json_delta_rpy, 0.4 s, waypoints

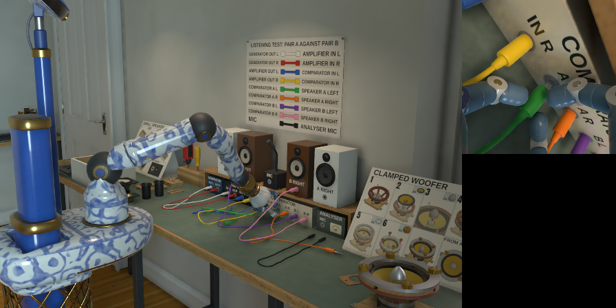R 731 -102 32, 74 0 -68, 33 -87 36, 22, tips 0 -20 133, 15 8 131, -17 10 133. Base. Camera -595 -1412 642, 63 75 -20, 77 -64 0

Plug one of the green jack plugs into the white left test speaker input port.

{"arm": {"position": {"x": -14.7, "y": 2.6, "z": -1.6}, "rotation": {"roll": -0.1, "pitch": -9.0, "yaw": -0.1}, "grip": 0.16, "thumb": {"thumb_x": 0.0, "thumb_y": 0.4, "thumb_z": 0.2}, "index": {"index_x": 2.0, "index_y": 2.0, "index_z": 1.0}, "middle": {"middle_x": -0.3, "middle_y": 0.0, "middle_z": -0.1}}}
